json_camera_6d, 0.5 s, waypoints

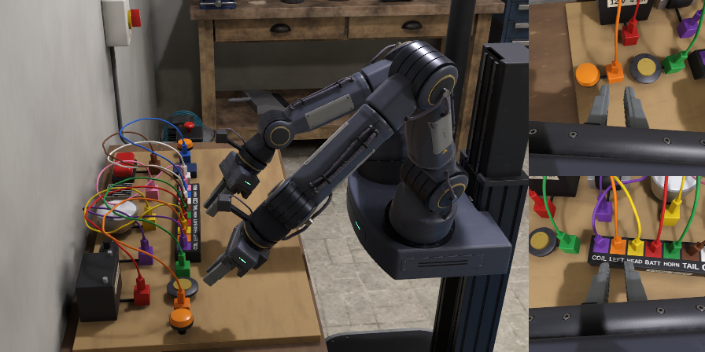R -116 68 1520, -63 75 21, -26 -46 85, 18. L -97 184 1307, -64 61 46, 17 -48 86, 18. Camera 913, 0 -88 -48
{"right": {"position": [-0.116, 0.068, 1.520], "rotation": [-0.732, -0.475, -0.488, -0.264, -0.463, 0.846], "gripper": 0.018}, "left": {"position": [-0.097, 0.184, 1.307], "rotation": [-0.749, -0.630, -0.206, 0.165, -0.479, 0.862], "gripper": 0.018}}

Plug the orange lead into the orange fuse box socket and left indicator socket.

{"right": {"position": [-0.083, 0.036, 1.511], "rotation": [-0.735, -0.472, -0.487, -0.262, -0.465, 0.846], "gripper": 0.058}, "left": {"position": [-0.064, 0.158, 1.288], "rotation": [-0.751, -0.628, -0.203, 0.168, -0.480, 0.861], "gripper": 0.058}}
